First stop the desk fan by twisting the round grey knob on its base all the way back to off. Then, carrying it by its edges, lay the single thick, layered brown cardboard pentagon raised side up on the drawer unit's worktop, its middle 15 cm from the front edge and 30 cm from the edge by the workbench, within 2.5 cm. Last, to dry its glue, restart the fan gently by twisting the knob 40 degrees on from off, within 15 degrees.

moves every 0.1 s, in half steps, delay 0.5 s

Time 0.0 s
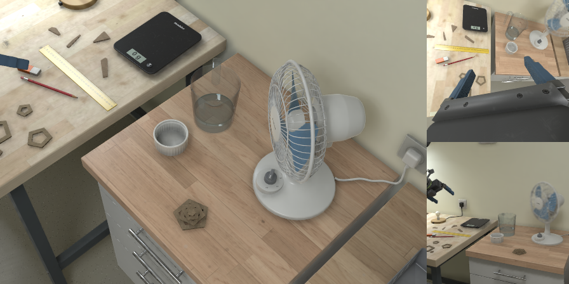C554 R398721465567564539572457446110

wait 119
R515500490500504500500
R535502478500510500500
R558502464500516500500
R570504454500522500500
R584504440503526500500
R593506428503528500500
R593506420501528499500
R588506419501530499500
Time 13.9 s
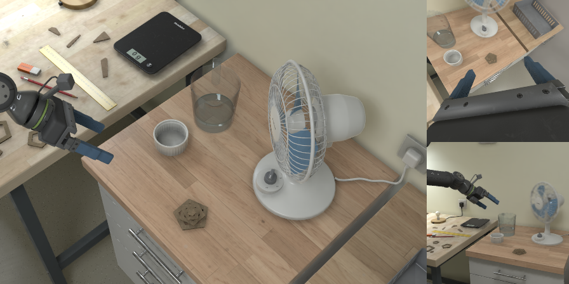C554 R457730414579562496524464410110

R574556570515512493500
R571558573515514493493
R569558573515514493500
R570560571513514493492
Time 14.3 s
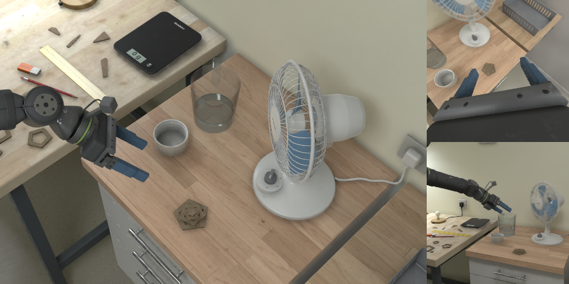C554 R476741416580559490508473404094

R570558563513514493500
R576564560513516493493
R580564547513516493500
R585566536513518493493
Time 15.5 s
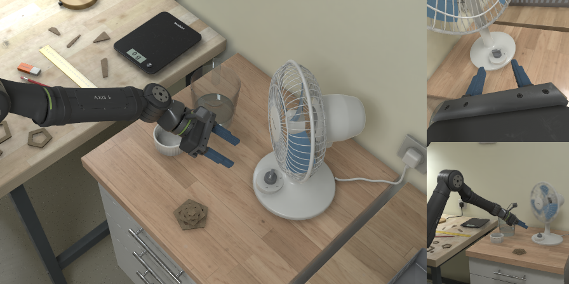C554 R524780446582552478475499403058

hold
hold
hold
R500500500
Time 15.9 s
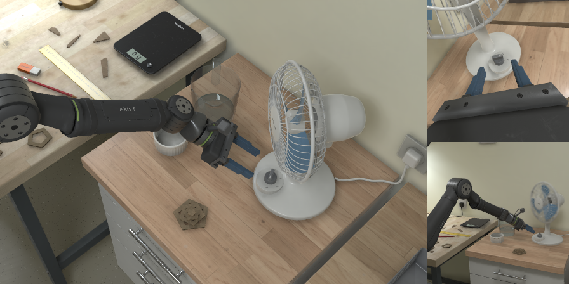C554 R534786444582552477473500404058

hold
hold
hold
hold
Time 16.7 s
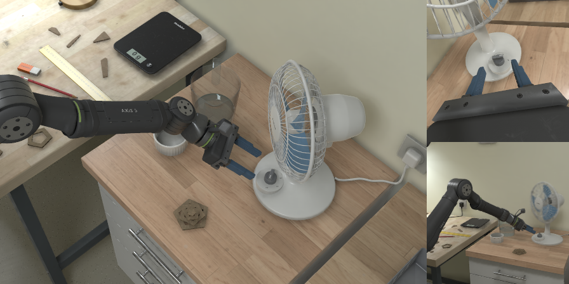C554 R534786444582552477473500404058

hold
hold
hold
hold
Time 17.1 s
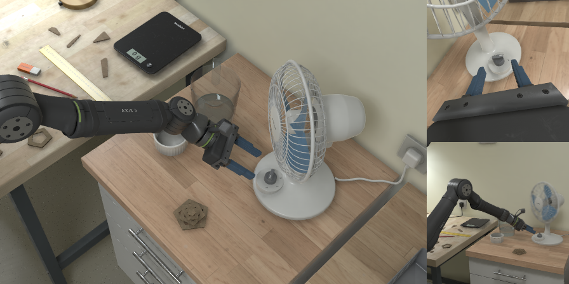C554 R534786444582552477473500404058

hold
hold
hold
hold
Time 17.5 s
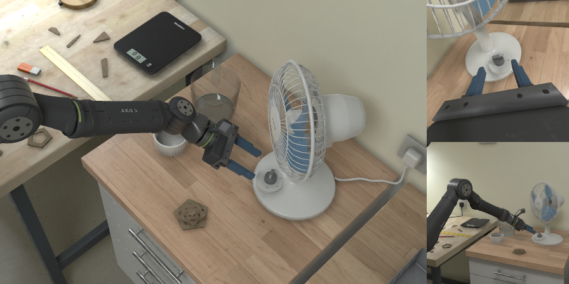C554 R534786444582552477473500404058

hold
hold
hold
hold
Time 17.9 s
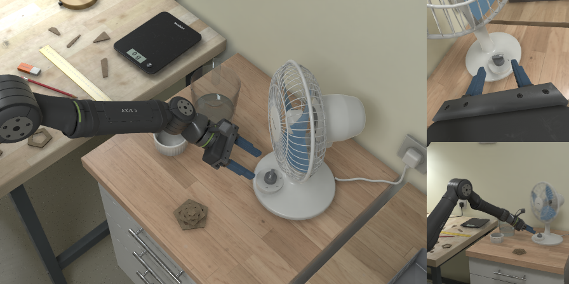C554 R534786444582552477473500404058

hold
hold
hold
hold
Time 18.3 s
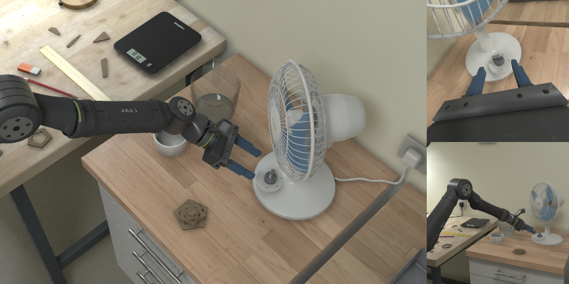C554 R534786444582552477473500404058

hold
hold
hold
hold
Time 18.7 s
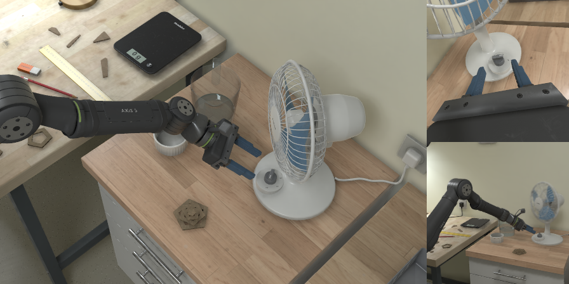C554 R534786444582552477473500404058

hold
hold
hold
hold
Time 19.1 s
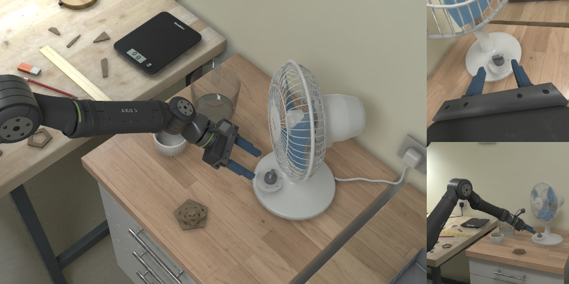C554 R534786444582552477473500404058

hold
hold
hold
hold
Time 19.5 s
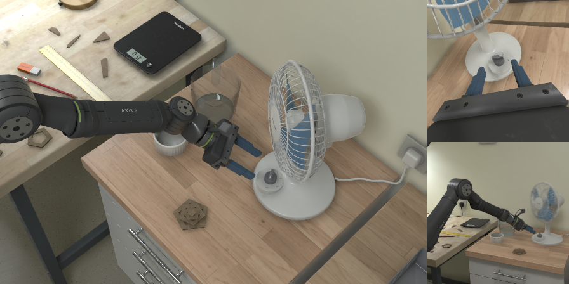C554 R534786444582552477473500404058

hold
hold
hold
hold
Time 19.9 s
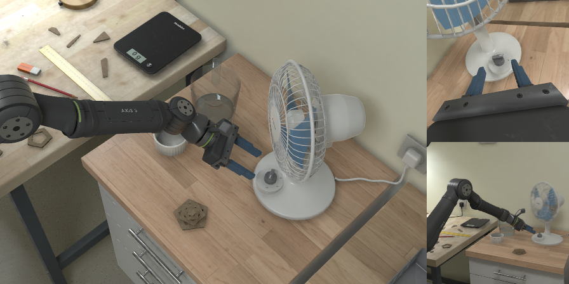C554 R534786444582552477473500404058

hold
hold
hold
hold
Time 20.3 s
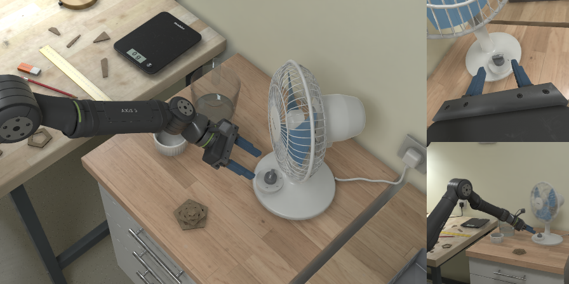C554 R534786444582552477473500404058

hold
hold
hold
hold
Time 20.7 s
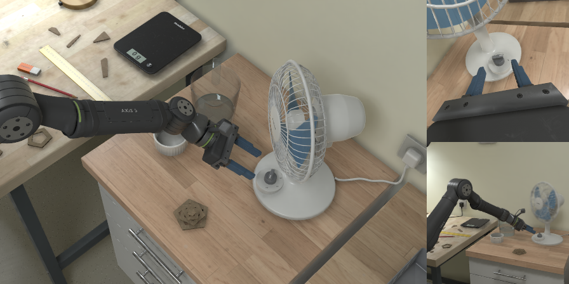C554 R534786444582552477473500404058

hold
hold
hold
hold
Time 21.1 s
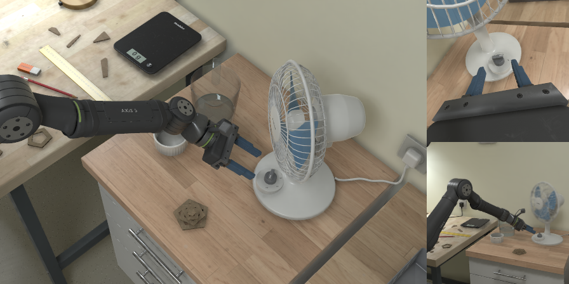C554 R534786444582552477473500404058

hold
hold
hold
hold
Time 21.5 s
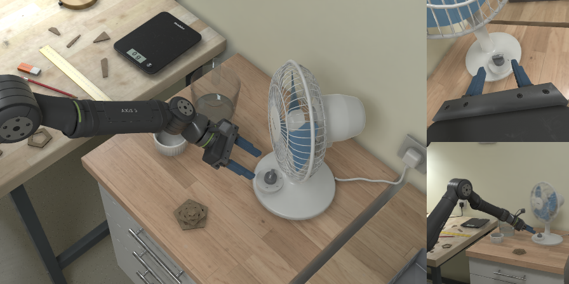C554 R534786444582552477473500404058

hold
hold
hold
R516510496500500500495
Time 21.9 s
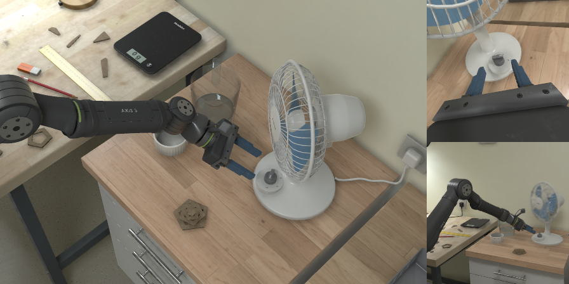C554 R534786444582552477473500404058

R531520491500500500488
R545530485
R545530485500500500484
R539526488
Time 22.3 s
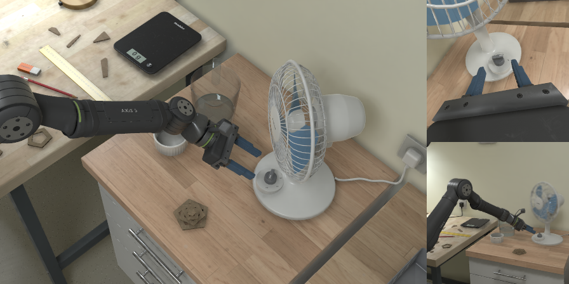C554 R534786444582552477473500404058

R528516491
R517510494
hold
hold
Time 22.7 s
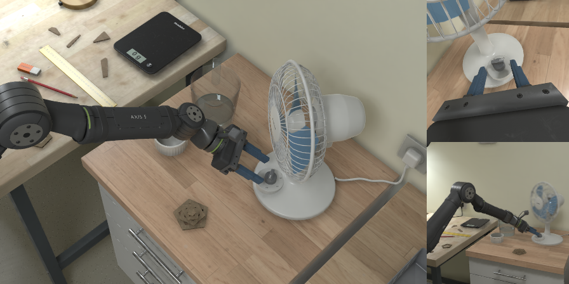C554 R540790442582552477473500404044

R499500501500500500486
hold
R500500500
hold
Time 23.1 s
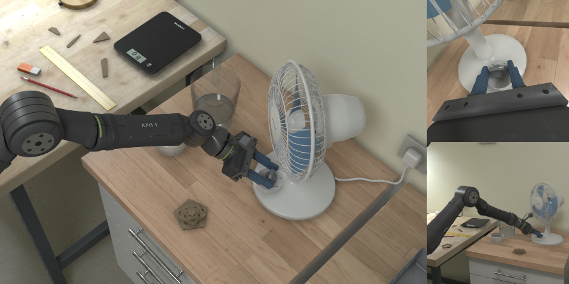C554 R545794441582552477473500404042

R500500500500498500500
R500500500500492500500
R500500500500482500497
R501498501500472500500
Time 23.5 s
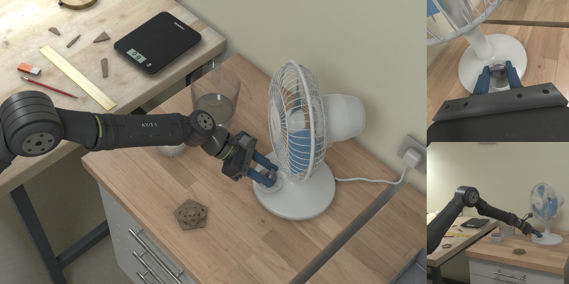C554 R545794441582552477473500404031

R501498501500466500500
R501498501500462500500
R500498503500462500500
R500498503500460500500
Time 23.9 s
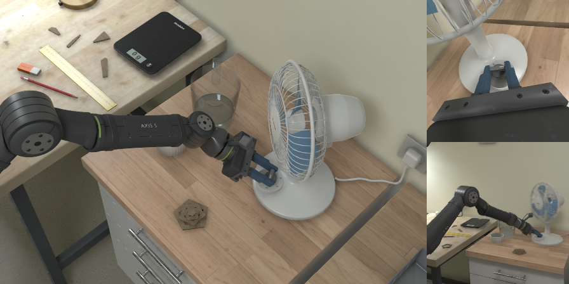C554 R545794441584552482478500402031

R500498503500462500500
R500498503500462500500
R500498503500464500500
R500500503500468500500
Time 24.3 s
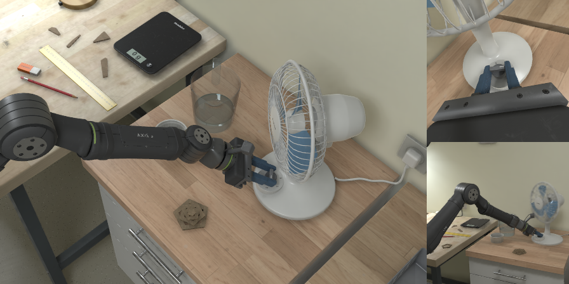C554 R545794442586552503504500400031

R500498503500476500511
R501498501500486500500
hold
hold
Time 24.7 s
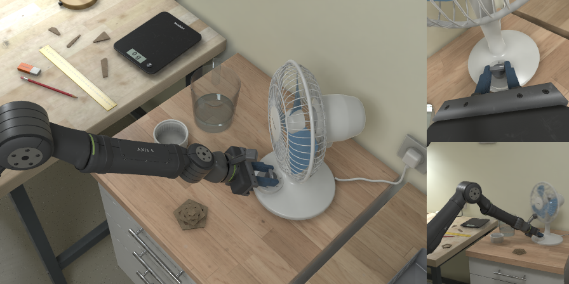C554 R545794442582552526531500405031

R500498500
hold
R500500500
R501500499500508500500
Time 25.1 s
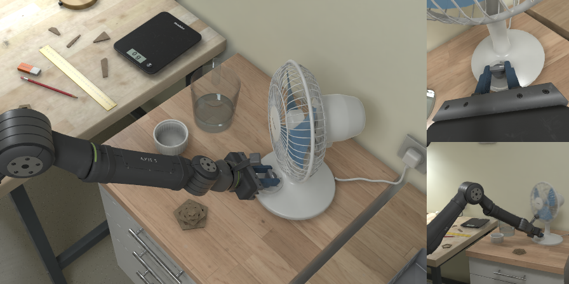C554 R545794442578552535541500409031

R501500499500518500500
R500500500500528500500
R501500499500534500500
R501500499500538500500
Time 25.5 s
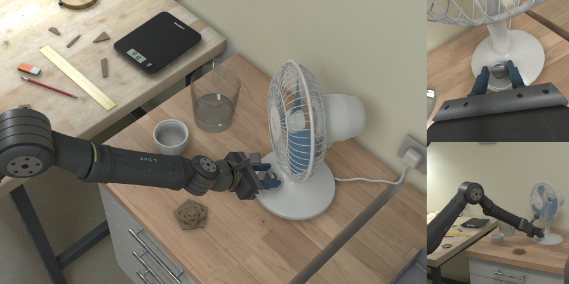C554 R545793442578551535541500409042

R500500497500538500500
R500500497500540500500
R500500497500540500500
R500502497500538500500
